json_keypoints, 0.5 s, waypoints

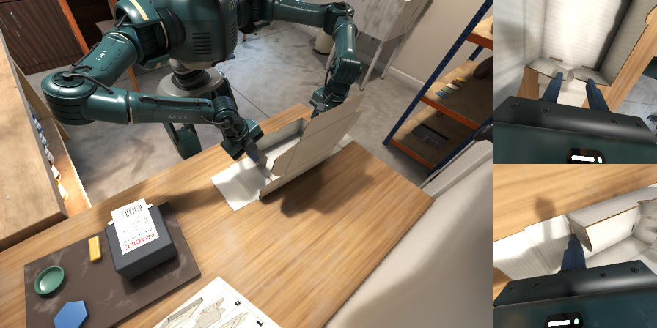R 451 -126 51, 21 39 -90, 7 91 41, 0. L 509 114 77, -6 -1 -100, -100 7 6, 45. Base. Camera 763 -486 610, -43 45 -78, 67 74 5
{"right": {"points": [426.1, -172.4, 159.0, 450.6, -134.7, 47.3, 452.0, -116.5, 55.6]}, "left": {"points": [516.5, 114.2, 197.2, 477.3, 115.9, 79.3, 541.7, 111.3, 75.6]}, "base": [0.0, 0.0, 0.000]}

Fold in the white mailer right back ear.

{"right": {"points": [430.5, -256.9, 154.8, 475.9, -196.6, 61.0, 477.7, -181.1, 74.0]}, "left": {"points": [516.2, 114.8, 183.0, 475.0, 116.8, 65.5, 541.6, 111.9, 61.1]}}
